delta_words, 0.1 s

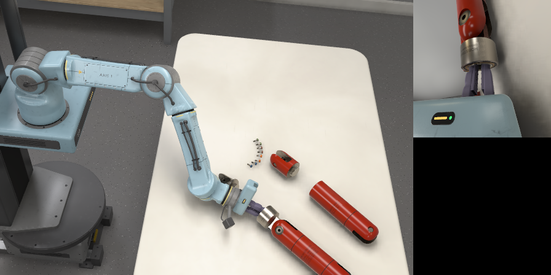R 244 1289 876, 91 23 -35, -33 91 -25, 7. Base. Camera 1317, 5 74 67, 100 -6 0

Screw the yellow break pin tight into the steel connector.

R left 1 down 1 away 1 open 10
